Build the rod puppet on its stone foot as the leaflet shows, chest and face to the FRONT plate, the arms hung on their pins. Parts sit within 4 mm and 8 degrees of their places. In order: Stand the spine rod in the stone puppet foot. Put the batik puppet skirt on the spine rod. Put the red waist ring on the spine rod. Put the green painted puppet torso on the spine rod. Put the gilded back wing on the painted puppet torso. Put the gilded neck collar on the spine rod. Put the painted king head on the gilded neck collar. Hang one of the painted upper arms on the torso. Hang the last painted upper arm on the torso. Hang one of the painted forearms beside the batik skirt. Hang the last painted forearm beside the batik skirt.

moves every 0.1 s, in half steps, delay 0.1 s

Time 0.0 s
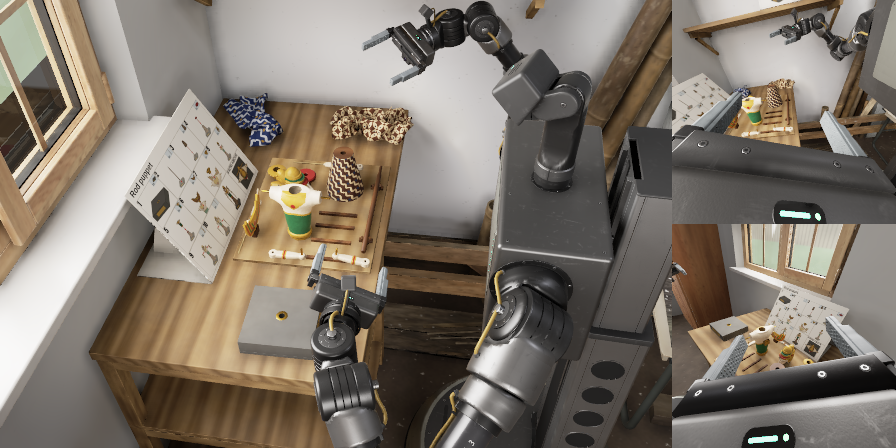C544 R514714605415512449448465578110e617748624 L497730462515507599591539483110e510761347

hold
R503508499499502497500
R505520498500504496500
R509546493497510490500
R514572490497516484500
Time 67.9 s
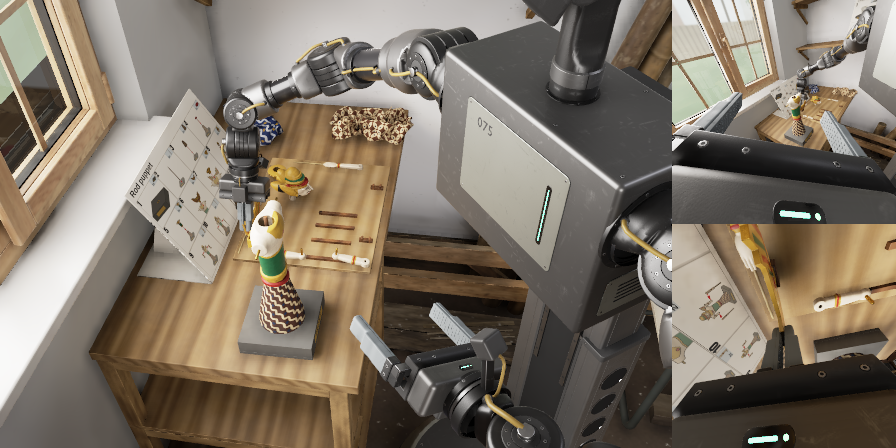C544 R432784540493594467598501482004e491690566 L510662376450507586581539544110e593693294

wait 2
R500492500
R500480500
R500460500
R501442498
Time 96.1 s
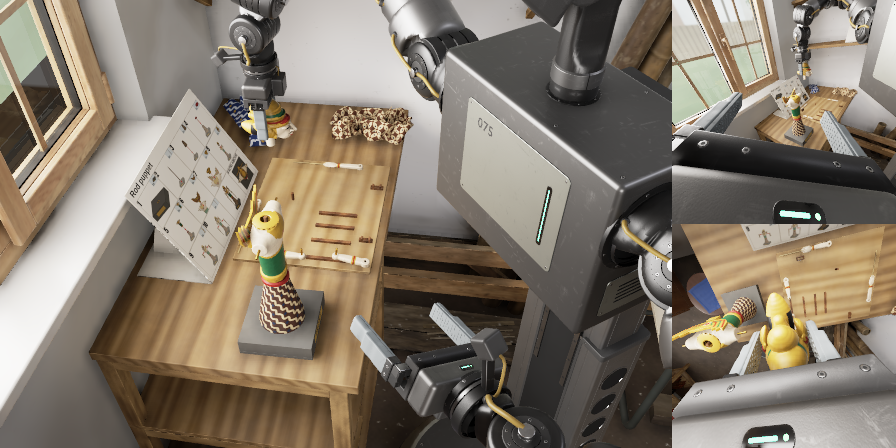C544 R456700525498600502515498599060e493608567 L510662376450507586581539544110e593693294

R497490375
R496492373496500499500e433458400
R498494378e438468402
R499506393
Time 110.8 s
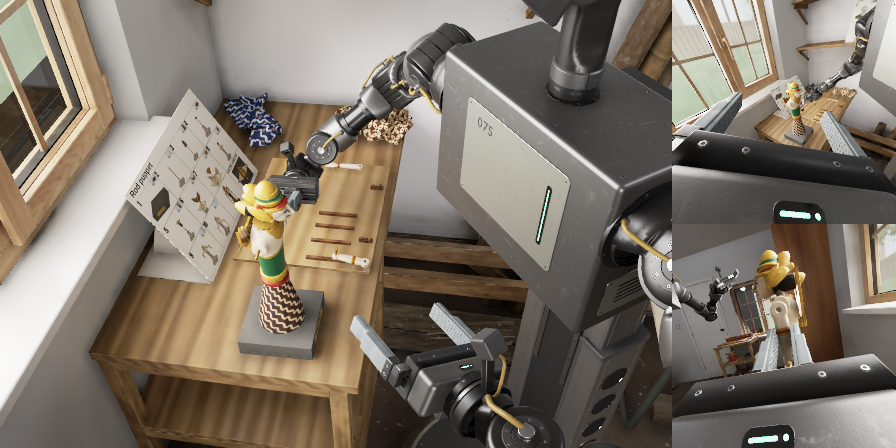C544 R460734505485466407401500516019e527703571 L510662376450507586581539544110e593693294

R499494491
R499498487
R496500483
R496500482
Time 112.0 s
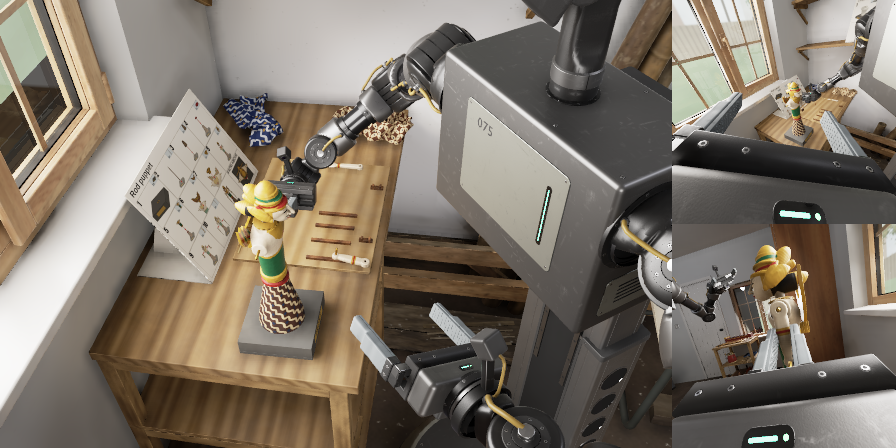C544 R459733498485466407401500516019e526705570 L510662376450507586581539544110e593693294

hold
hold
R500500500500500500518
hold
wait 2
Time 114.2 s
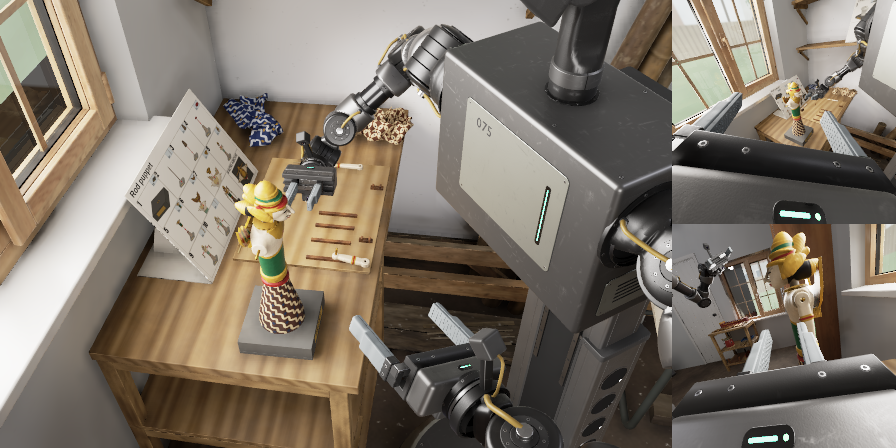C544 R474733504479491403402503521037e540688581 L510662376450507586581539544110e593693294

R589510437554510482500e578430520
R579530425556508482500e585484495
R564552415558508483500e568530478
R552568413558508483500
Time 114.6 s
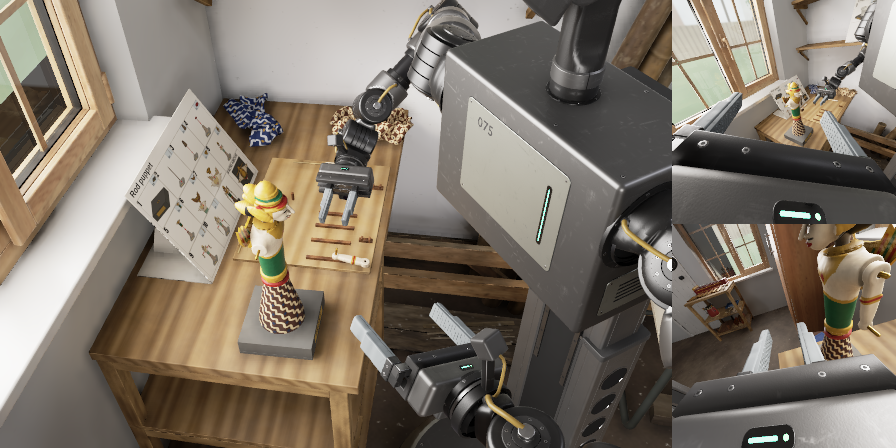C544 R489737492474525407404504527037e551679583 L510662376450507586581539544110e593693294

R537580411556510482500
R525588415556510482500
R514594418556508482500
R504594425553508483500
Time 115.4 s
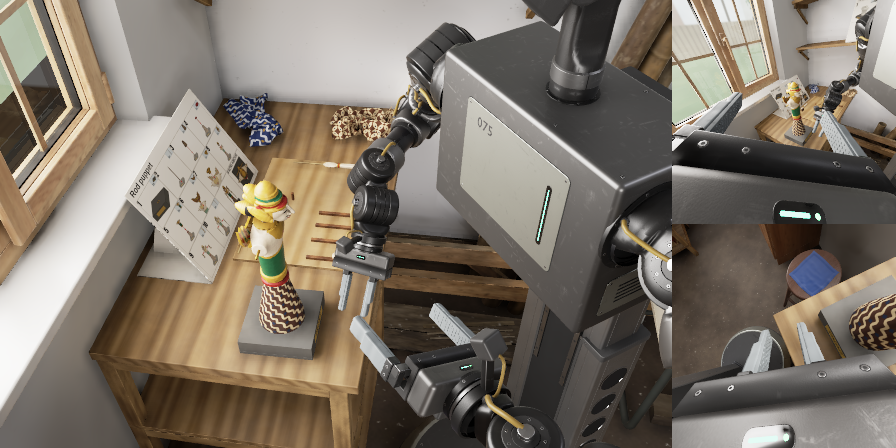C544 R495770461477580445408501540037e539716561 L510662375450507586581539544110e593693294

R484566458
R485556465
R490542475
R493526485
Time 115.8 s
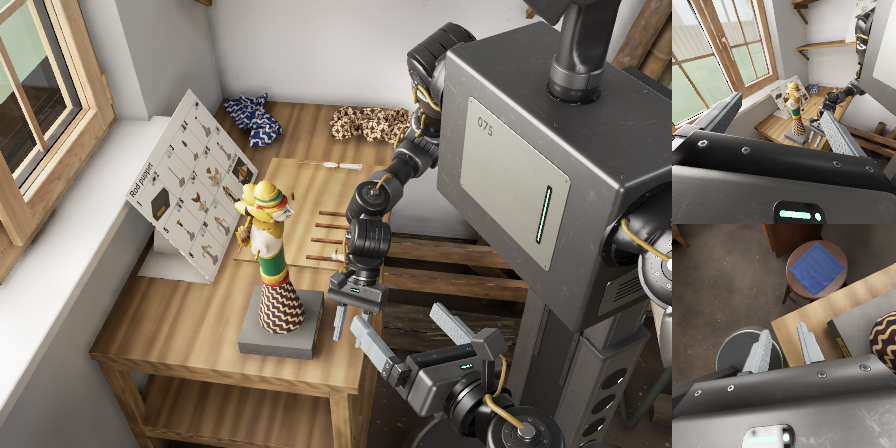C544 R492783453478582447408500539037e540727548 L510662376450507586581539544110e593693294

R496512494
hold
hold
hold
hold
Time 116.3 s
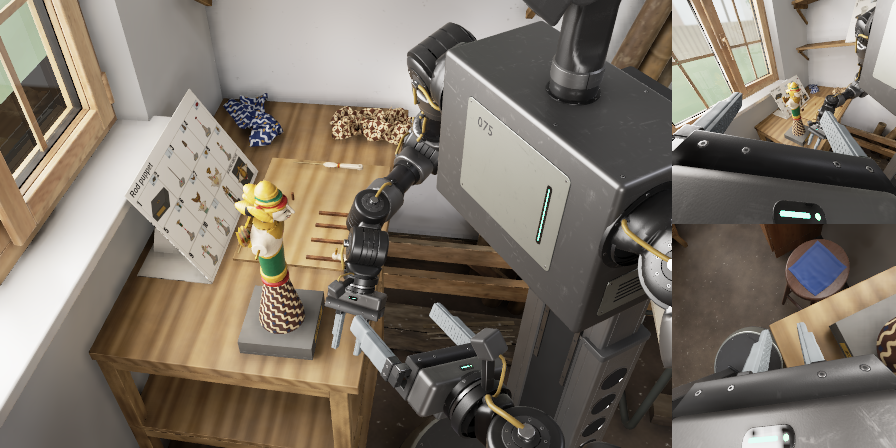C544 R491785451477582447408500540037e541729545 L510662376450507586581539544110e593693294

B500500503
B500500511
B500500523
R501500498 B500500536
L503500497 B500500547
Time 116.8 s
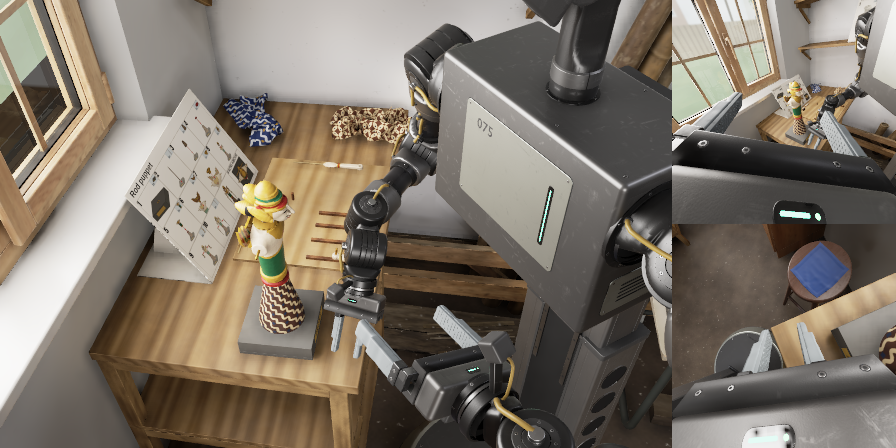C544 R491785447480582446407500535037e535729542 L513662373446507584579539548110e602693295

B500500557
R501498498 B500500566
B500500572
R501500498 B501500576
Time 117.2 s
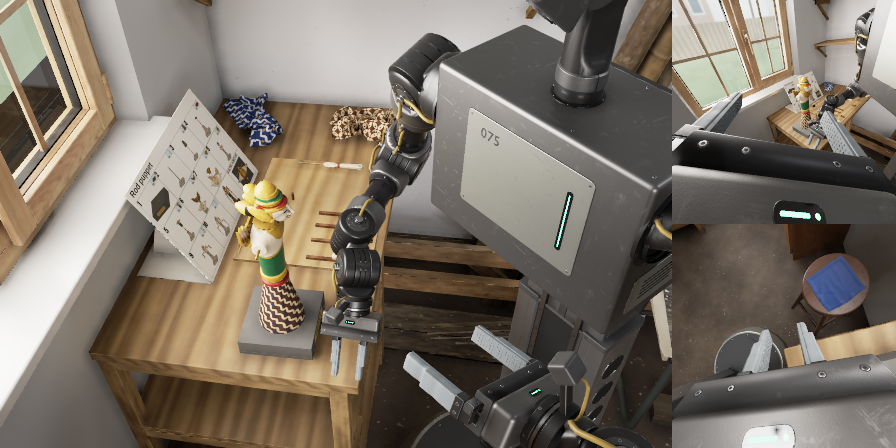C544 R492785431489582443402500519037e518729531 L527662361432507573569539561110e630693301

B501500579
B501500579
B501500578
B501500574
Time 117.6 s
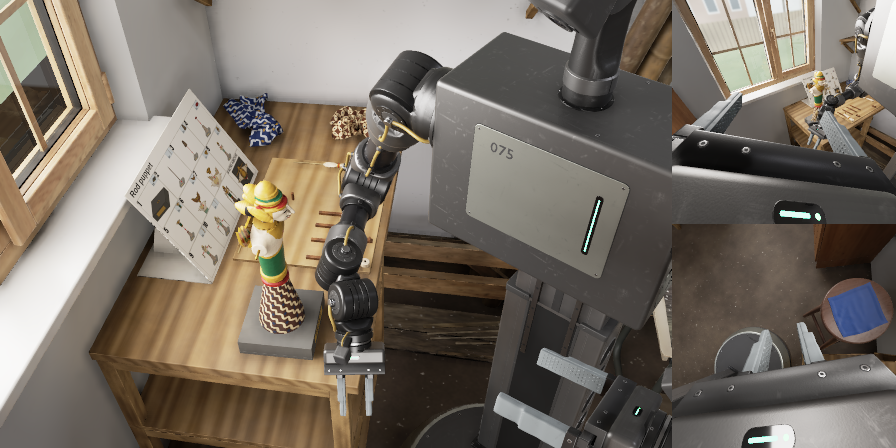C544 R497785413501582443400500499037e504729519 L545662352419507558556539573110e654693311

B501500569
B501500561
B501500551
B501499540
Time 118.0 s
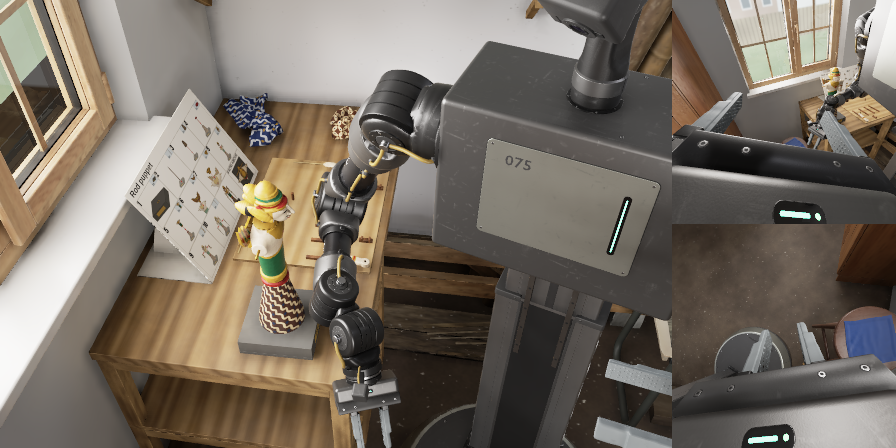C544 R505785396513582444402500478037e490729501 L565662346409507540540539583110e679693329

R497500501 B501499529
B501499516
R497500503 L497500501 B498499505
B489499501
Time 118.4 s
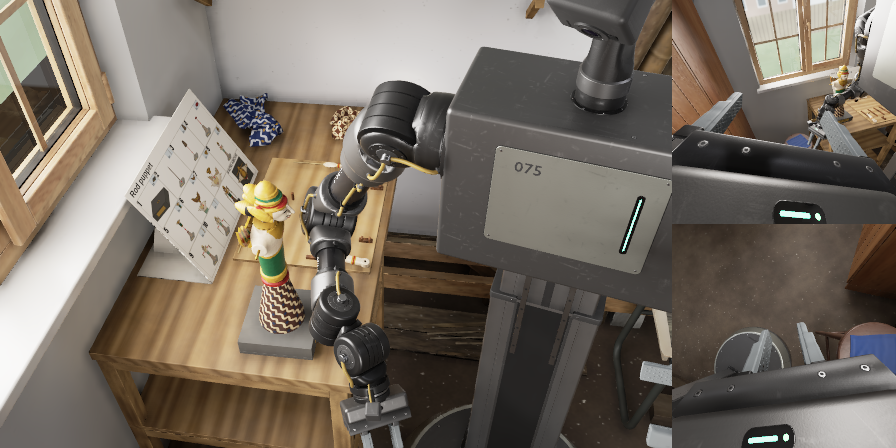C544 R509785389517582445405500470037e485729493 L573662345406507532532539586110e689693338

B475499498
B462500492
R505496508 B450501487
B443501489
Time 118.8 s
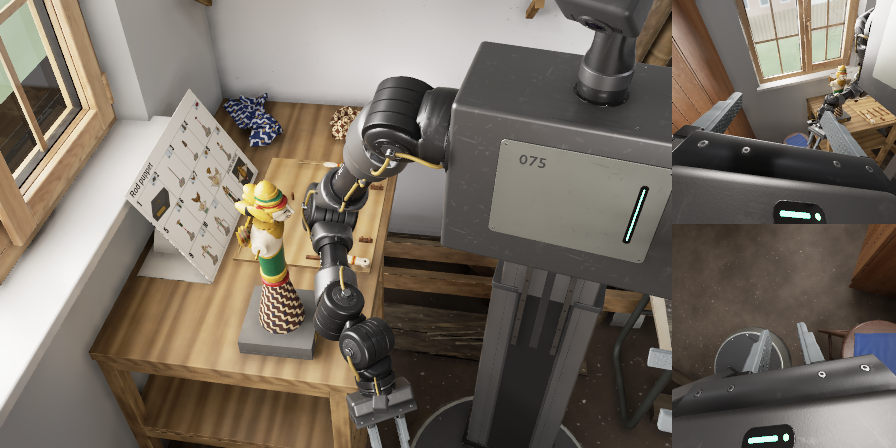C544 R513785396519582446405501468037e488729500 L578663352405507530531538587110e695693348

B439501492
B437502492
L501500498 B442502492
B447502495
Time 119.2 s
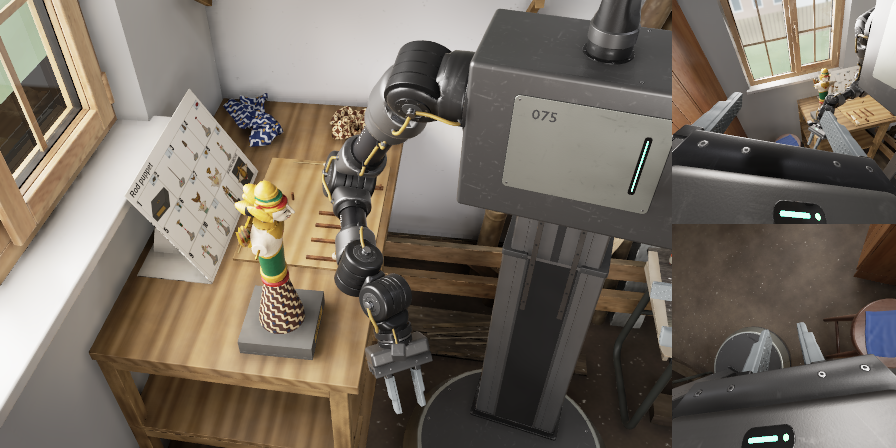C544 R522785421518582445405500469037e498729524 L587662377405507531531539587110e703693371

B459502497
B471502498
B486502499
B496502499
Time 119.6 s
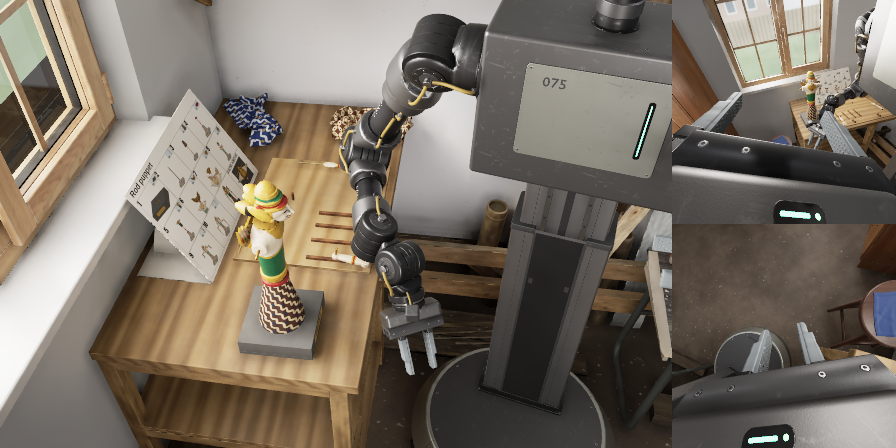C544 R529785439517582445405500470037e505729542 L593662395406507532532539586110e709693386

B500502494
B500502486
B500502477
B500502468
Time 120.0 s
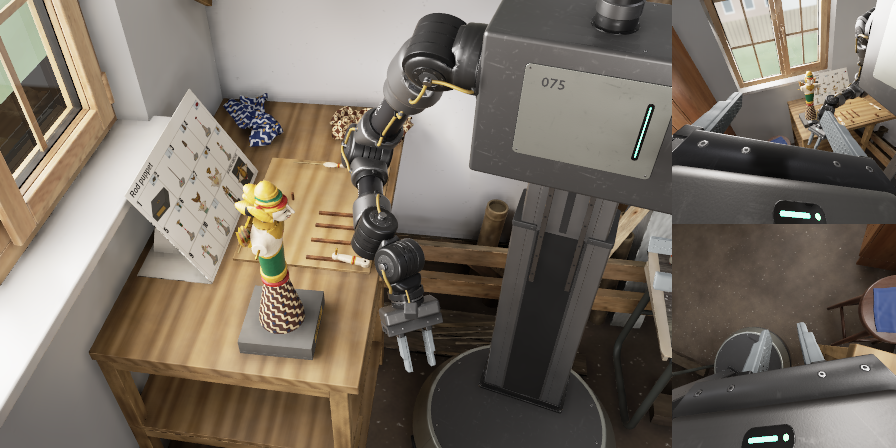C544 R528785441516582445404500472037e507729545 L591662394406507534534539586110e707693385

B500502461
R498500499 B501502453
R498500499500502500500 L497500497 B501502447
B500502440
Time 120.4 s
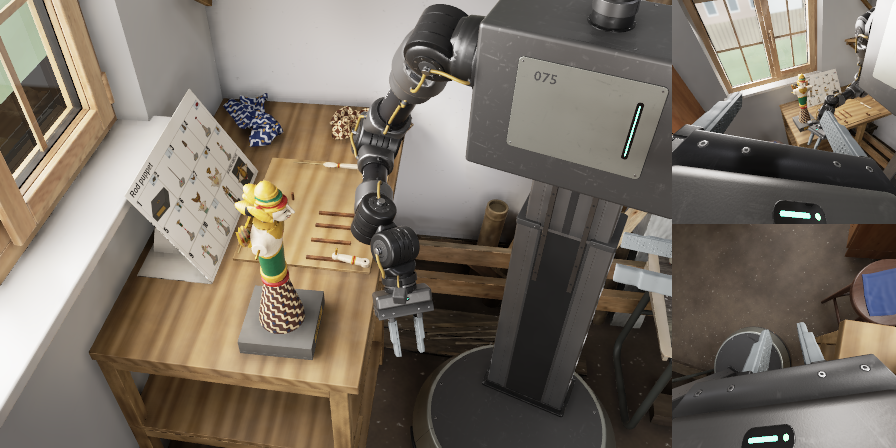C544 R522785451509582443401500485037e516729559 L578662397412507546545539580110e689693370

L499500504 B500502435
B500502431
R499500502 L499500502 B500502426
B500502421
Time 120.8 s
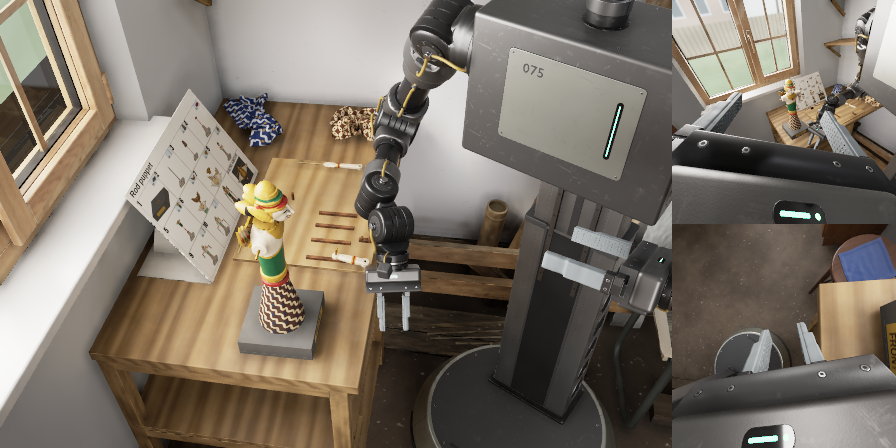C544 R516785466499582442400500502037e527729571 L562662403421507560558539572110e670693359

B501502420
B501502417
B501502415
B500502414
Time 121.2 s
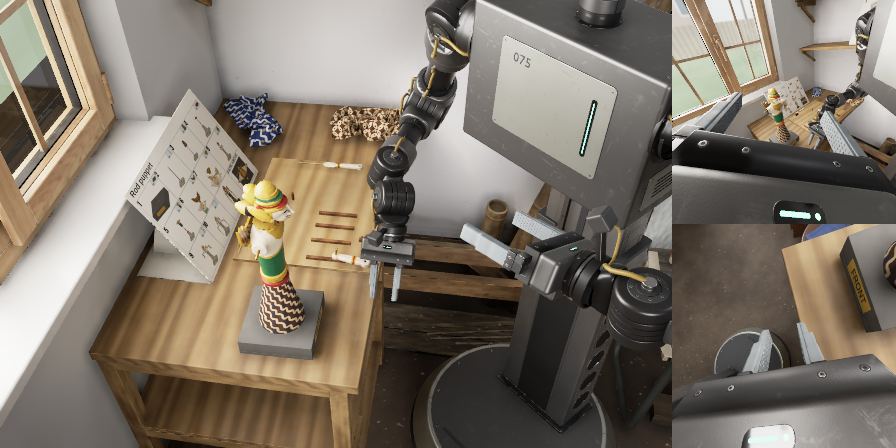C544 R512785487485582444403500526037e547729587 L542662415437507577573539556110e636693347

B501502415
B501502416
B501502416
B501502419
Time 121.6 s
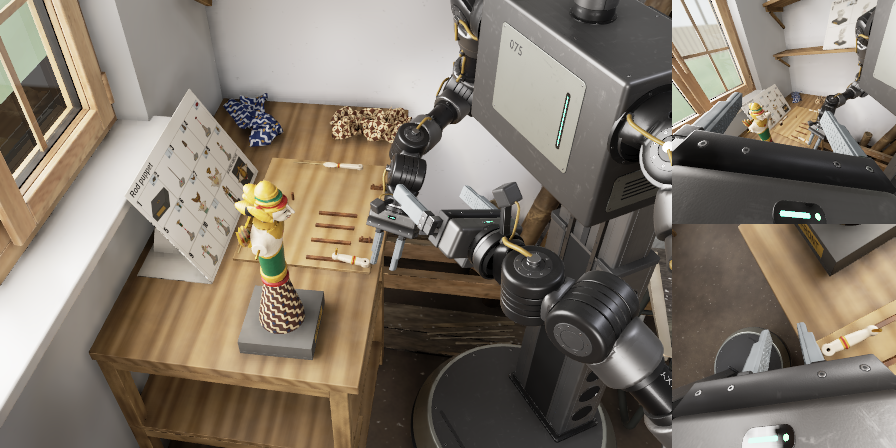C544 R513785511472582450413500549037e573729599 L525662434459507591585539536110e598693344

B502502423
B502502426
B502503428
B502503433
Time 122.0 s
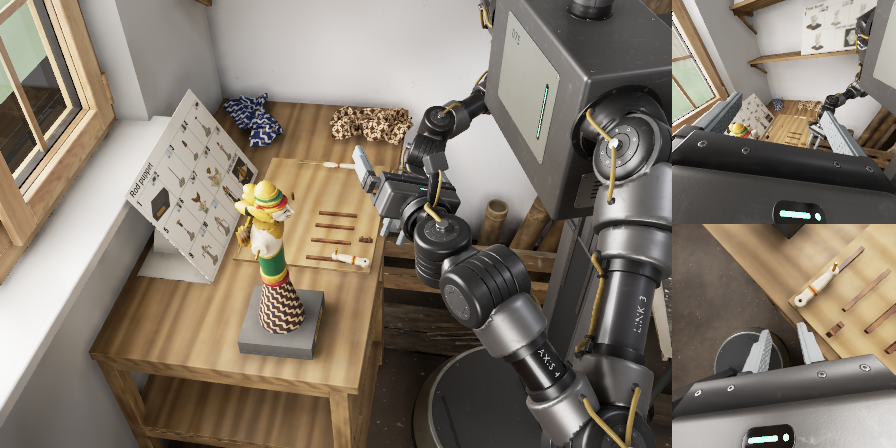C544 R520785531461582458427500568037e598729603 L513662453481507598591539515110e565693349

B502503440
B502503446
R501500498 B502503453
B502503459
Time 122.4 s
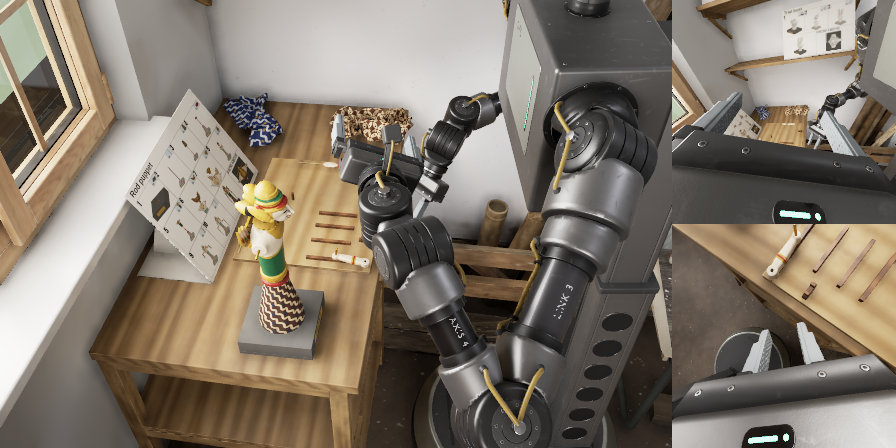C544 R529785547453582466441500581037e621729602 L507662472500507600592539497110e534693361

L501500498 B501503467
B501503475
B501503484
R499498497 L501500496 B501503491
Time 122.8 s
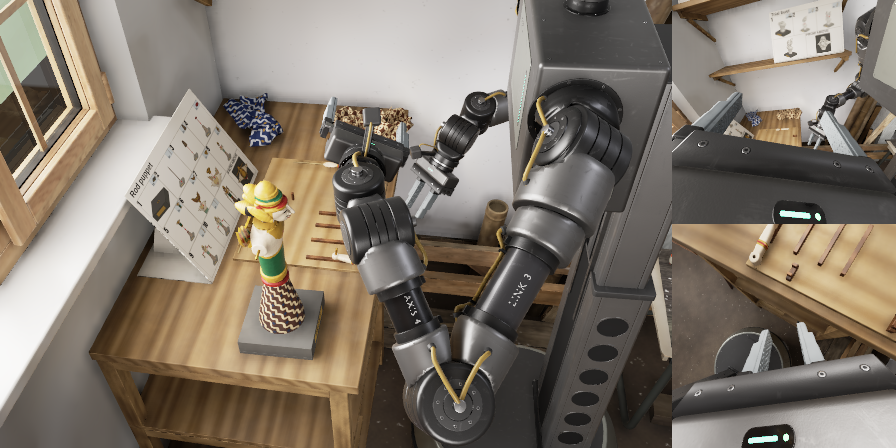C544 R534785553451582471449500586037e630729600 L505662481509507599591539489110e524693366

hold
R498500499500498500500
hold
hold
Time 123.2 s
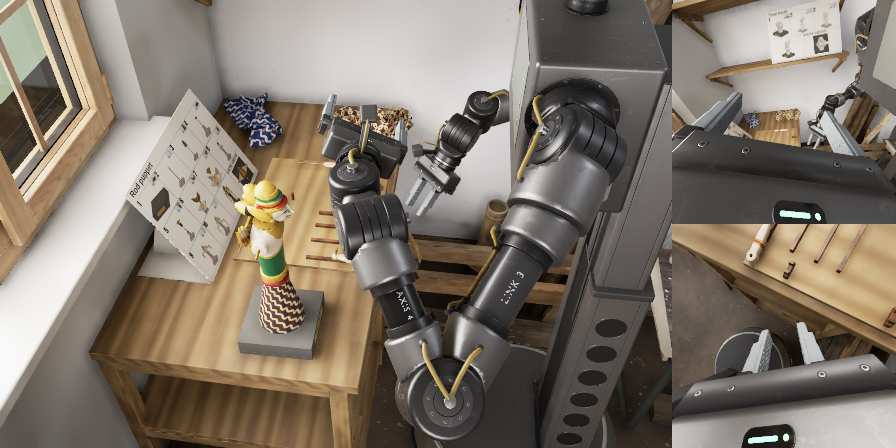C544 R534785554450582471450500586037e630729600 L505662481510507599591539488110e524693367

hold
R490496498 L499500491500500500460 B500500500
R475492497 L499498480500500500460
R450484492 L496496460500500500460
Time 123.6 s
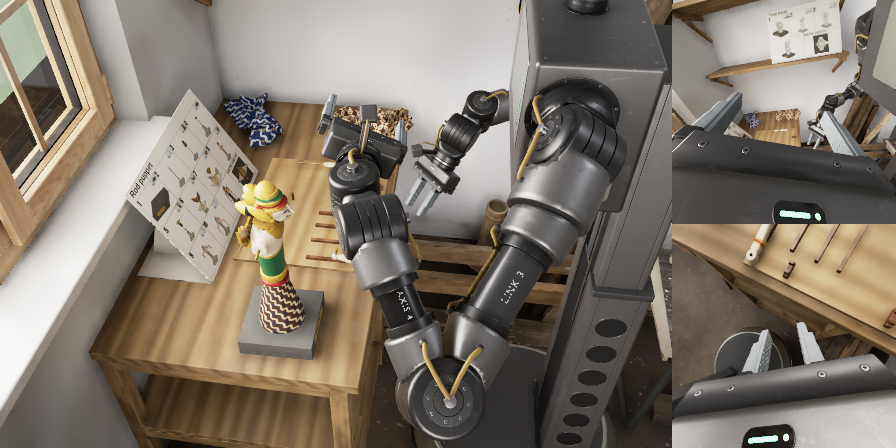C544 R533785554450582471449500586037e627730600 L505662481510507599591539488103e525692365

R430476489 L491494443501500498460
R405468486 L482486438503498493460
R394466486e370522501 L473474447507498486470
R386464485e360518493 L457454473515494471500
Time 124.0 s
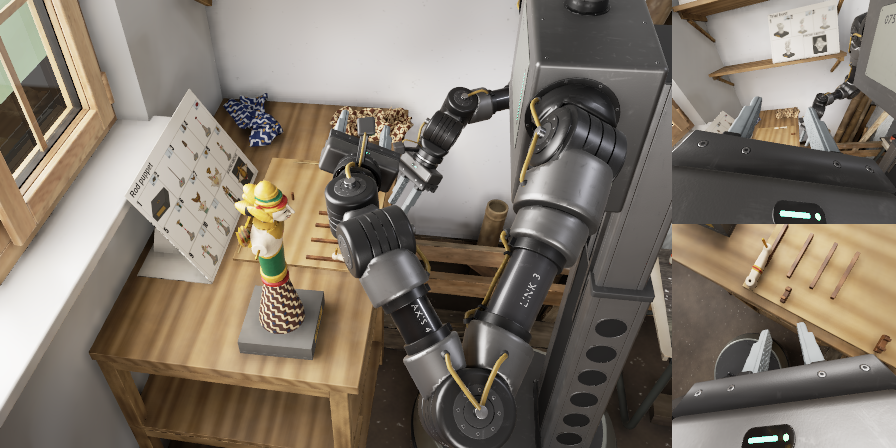C544 R521781552450582471449500586037e614733601 L504661471510506599592537488053e532689359

R386464485e360508486 L439436503520492456500
R386464485e363500483 L429426529525490443500
R383462487e367492478 L426424545530488432500
R386464485 L431438553529490423500
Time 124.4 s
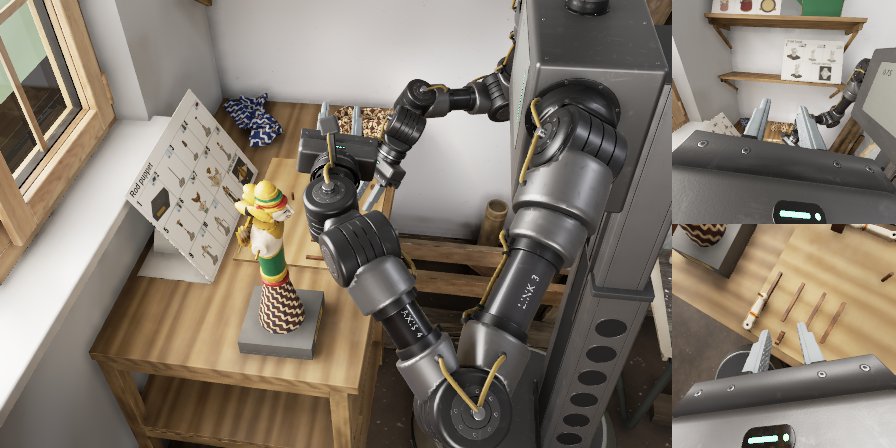C544 R496773548450582471449500586037e581735598 L491648471504489599600507497037e525693366

R387462483 L444454558526492418500
R387462483 L464484561521494414500
R390462485e395466467 L485516563514498416500
R400464486500502500500e407466468 L513550562508502422500
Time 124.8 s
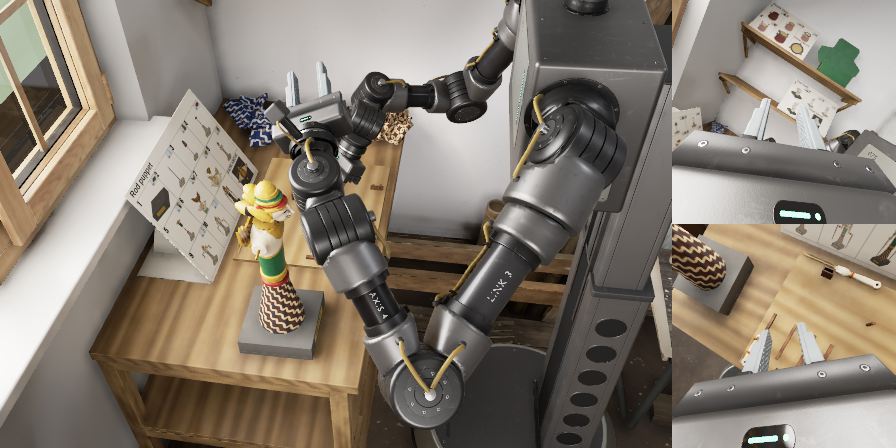C544 R476767545451582471449500586037e563731594 L482640481490475596592460499037e518699376

R413470487e422468473 L535574560502504432500
R440480490e446474484 L553590552494504447500
R462486494e468482488 L560598546487506459500
R484492498 L566606541484506468500
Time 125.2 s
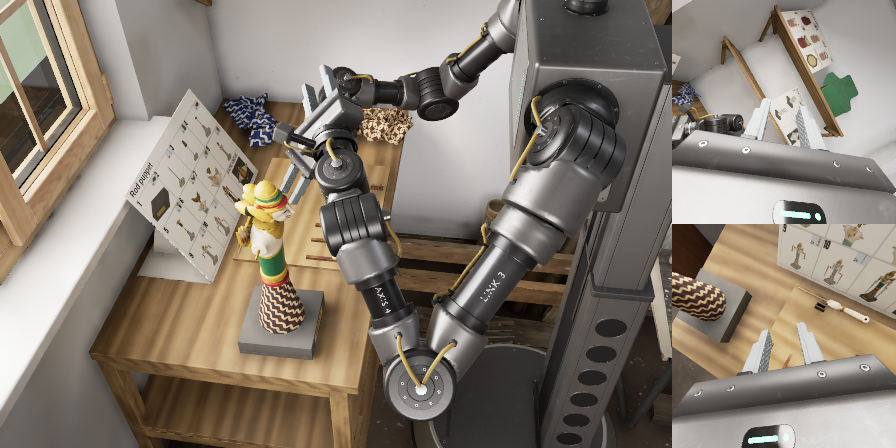C544 R458761542451582471450501586037e547725588 L486653492481480596563423496037e520708384

L564608539481506476500
L563610536477504481500
L558610534475502487500
L555614531472502490500
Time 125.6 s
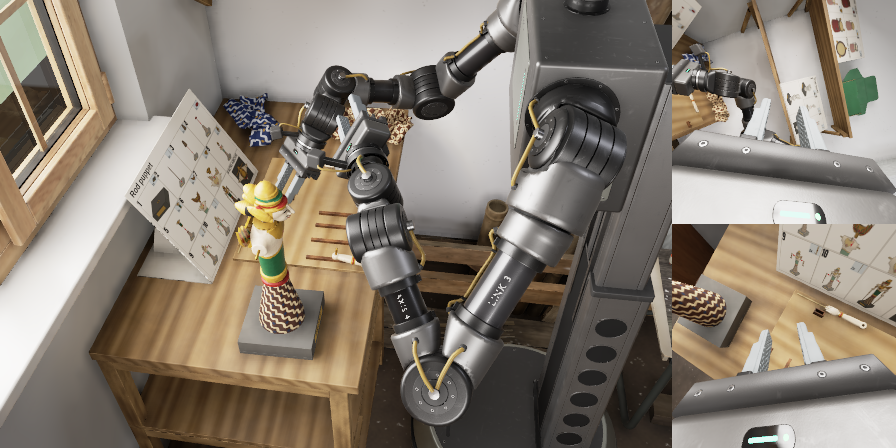C544 R456760542450582471450500586037e545723588 L499675500482495598547412504037e528715385

L553616530469502491500
L550620531466500494500
L544620531465498498500
L535622532461496501500
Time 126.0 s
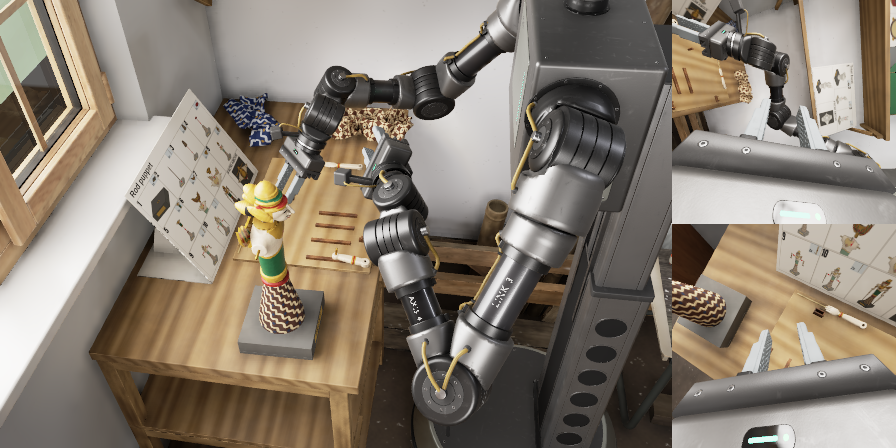C544 R456760542450582471450500587037e545723588 L509698507483516597541412522037e533722389

L527626531456494503500
L519626530453492506500
L511630528450490509500
L500628528449486511500
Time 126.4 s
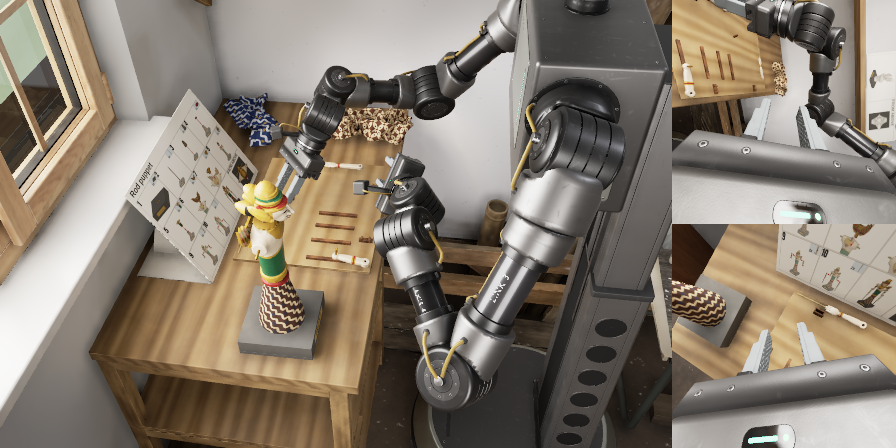C544 R456760542450582471450500587037e545723588 L515722513479542588541422547037e536728399

L493622525449484511500
L490598520460486511500
L489570513471488510500
L490552509478490509500e549524529
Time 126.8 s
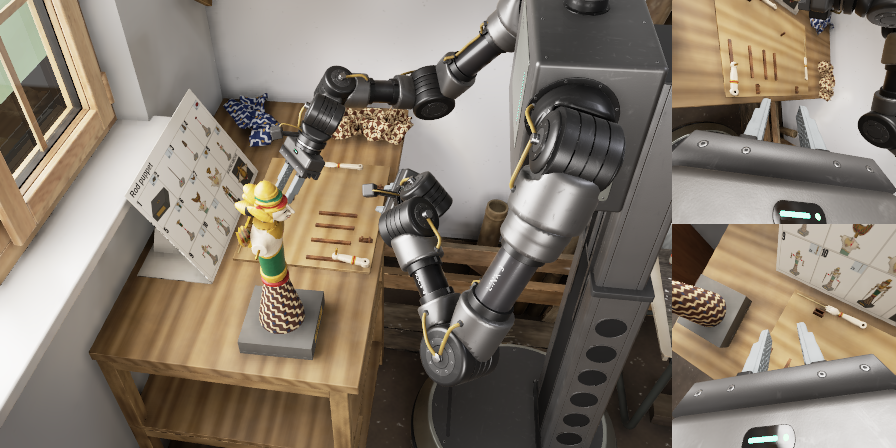C544 R456760542450582471450500587037e545723588 L514745518468565569541444572037e541735414

L491544507480492508500e521510512
L490542509481492506500e472490496
L490544511481490506500e411464493
L485548507480490508500e368442506
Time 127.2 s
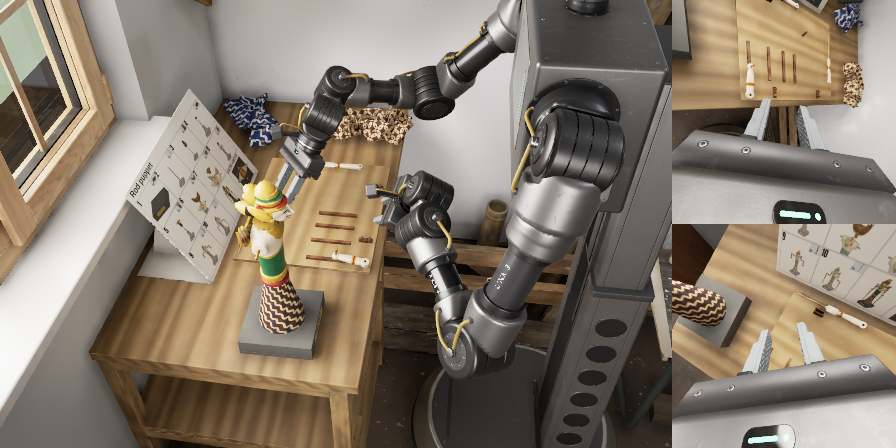C544 R456760542450582471450500587037e545723588 L513756521461574555538459583037e541736417

L482554502479488509500e371438527
L482554504479488509500
L487558506478488509500
R502498501 L479574511472486513500
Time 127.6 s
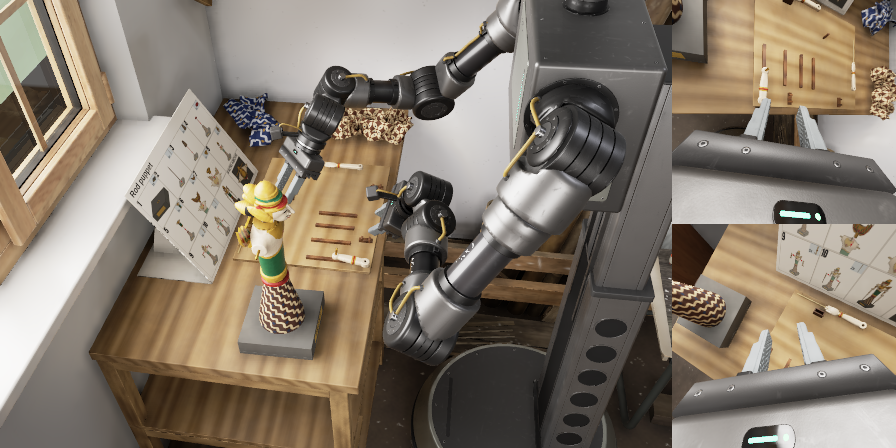C544 R456760542450582471450500587037e545724588 L509766522453578542534472590037e523727422

L471592515466482517500
L465590515468482516500
L467574513477486511500
L476550508488492504500
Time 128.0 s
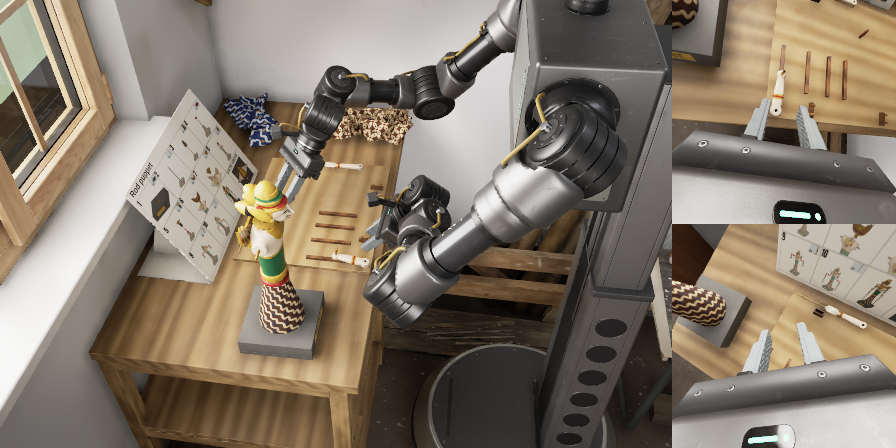C544 R456760542450582471450500587037e545724588 L504782524442579520526494596037e517723439

L488530504
L496512500
L498502499
hold
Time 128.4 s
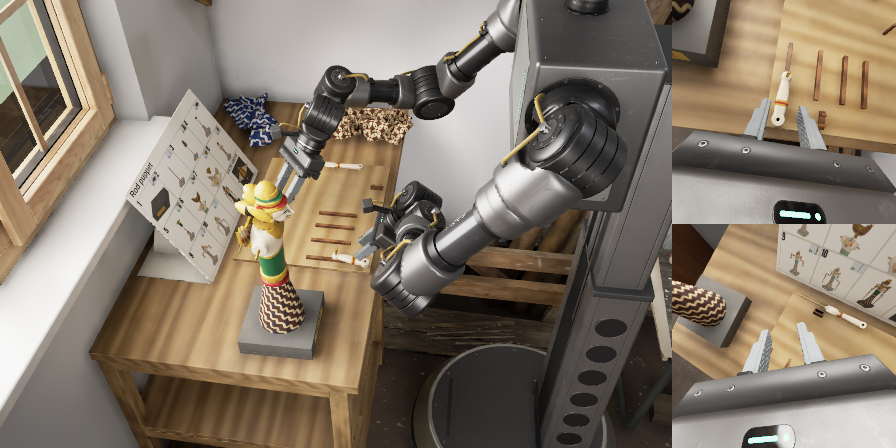C544 R456760542450582471450500587037e545723588 L500789525440579514522500598037e520725444

hold
hold
L496506500
L489516502499500502500
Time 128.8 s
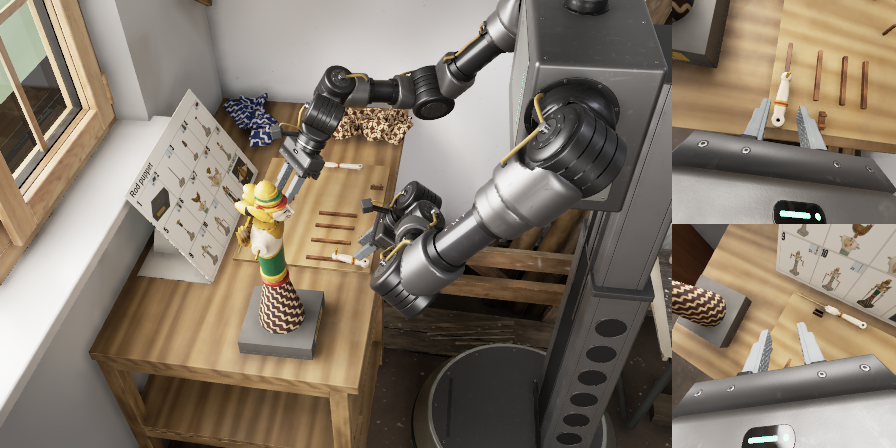C544 R456760542450582471450500587037e545723588 L500789525440579514522500597037e520725444

L479528505
L475536505
L478534502499500502500
L485524501
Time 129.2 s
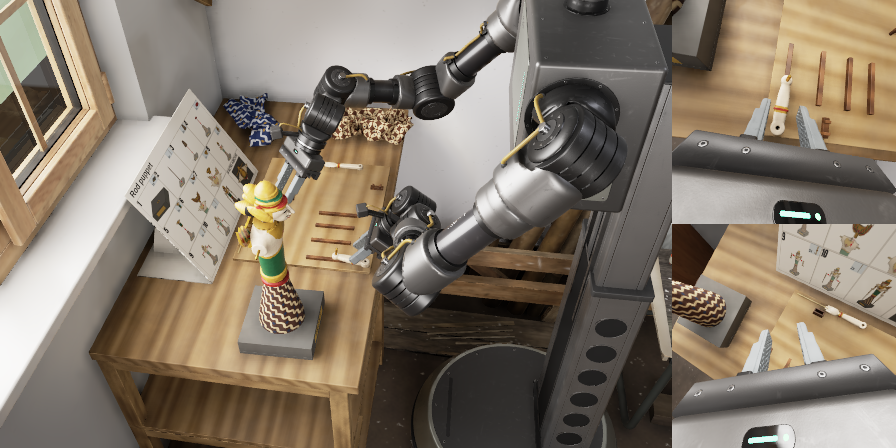C544 R456760542450582471450500587037e545723588 L496794526439578514522500598037e521726446

L491510501
hold
hold
L502500501500500500463
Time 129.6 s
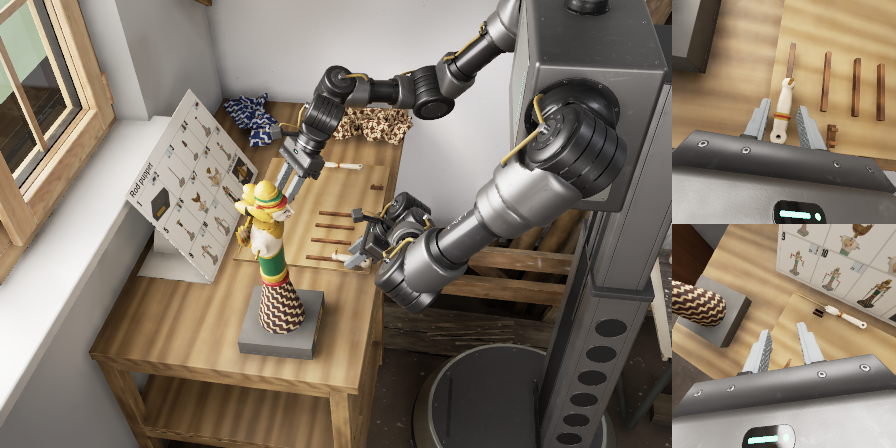C544 R456760542450582471450500587037e545723588 L494797526439578514522501597037e522726447

hold
hold
hold
hold
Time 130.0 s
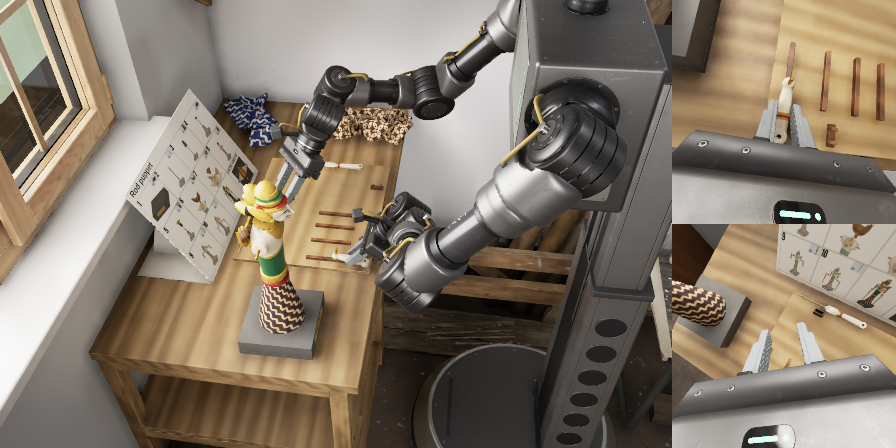C544 R456760542450582471450500587037e545723588 L494797526439578514522501597019e522726447

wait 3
L500492500
L501482498
L500468494501500498500
L503460482504498495500
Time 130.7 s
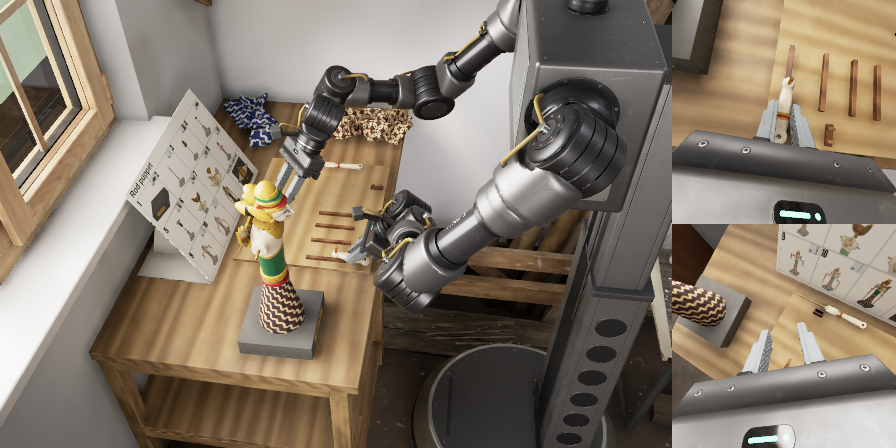C544 R456760542450582471450500587037e545723588 L494795526439578514522501597019e522726446

L506460460510494489500
L511470436518490481500e520520401
L514484411522488474500e556536372
L516494395528484470500
